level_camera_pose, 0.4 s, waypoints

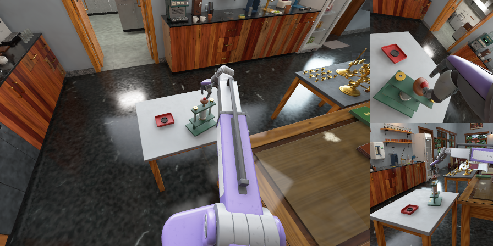R 128 618 776, -1 100 -1, -56 0 83, 14, tips 15 24 122, 15 71 123, 7 34 80, -9 30 75, -18 31 66. Base. Head -12 49. Camera 920, 0 75 66, 100 0 0
R532655444499600499444500583014t500500500i500500500m500500500r500500500l500500500 B500500500 E500500

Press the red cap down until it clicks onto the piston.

R529655448500600500444500583015i499500500m499502505r500501503l500502503
